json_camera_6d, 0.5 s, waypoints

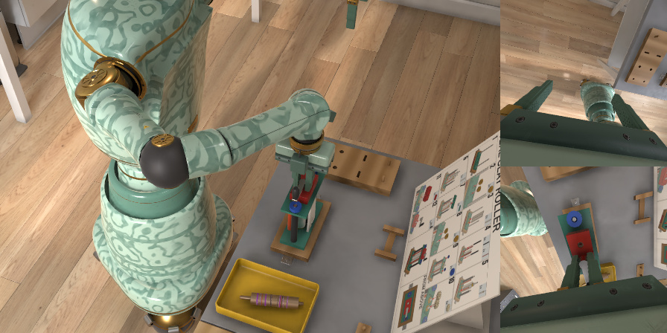R 111 35 1432, 1 67 74, 92 27 -26, 15. L 265 -387 1672, 2 66 75, -37 70 -61, 110. Base. Camera 1280, -2 -66 -75
{"right": {"position": [0.111, 0.035, 1.432], "rotation": [0.380, -0.692, 0.614, 0.925, 0.275, -0.263], "gripper": 0.015}, "left": {"position": [0.265, -0.387, 1.672], "rotation": [0.930, 0.265, -0.253, -0.366, 0.703, -0.610], "gripper": 0.110}, "base": [0.000, 0.000, 0.000]}

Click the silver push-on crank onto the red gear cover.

{"right": {"position": [0.111, 0.032, 1.429], "rotation": [0.380, -0.692, 0.614, 0.925, 0.275, -0.262], "gripper": 0.030}, "left": {"position": [0.264, -0.387, 1.672], "rotation": [0.930, 0.265, -0.254, -0.366, 0.703, -0.610], "gripper": 0.110}, "base": [0.000, 0.000, 0.000]}
